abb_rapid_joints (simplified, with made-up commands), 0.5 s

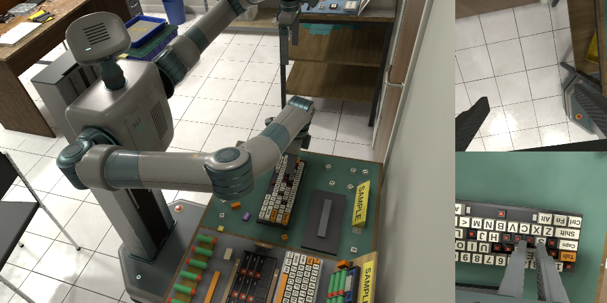R joints 98 -1 -102 83 -74 80 -99, 547 127 53, -11 0 -99, -1 100 0, 15. L joints 124 78 -95 110 107 -114 35, 443 506 268, 0 0 -100, 0 -100 0, 128. Torso joints 603. Base. Camera 768 -665 972, -35 62 -70, 92 38 -13
T_ROB_R: MoveAbsJ [98.1,-1.1,-102.0,83.0,-74.3,79.9,-99.2], v10, fine, tool0;
T_ROB_R: g_MoveTo 14.5;
T_ROB_L: MoveAbsJ [123.9,77.9,-94.8,109.6,107.0,-114.1,35.1], v10, fine, tool0;
T_ROB_L: g_MoveTo 128.0;
Set_torso [602.5];
Set_base [0.0,0.0,0.0];

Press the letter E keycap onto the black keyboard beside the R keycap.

T_ROB_R: MoveAbsJ [97.5,-1.3,-102.3,82.9,-75.1,79.6,-100.8], v10, fine, tool0;
T_ROB_R: g_MoveTo 11.9;
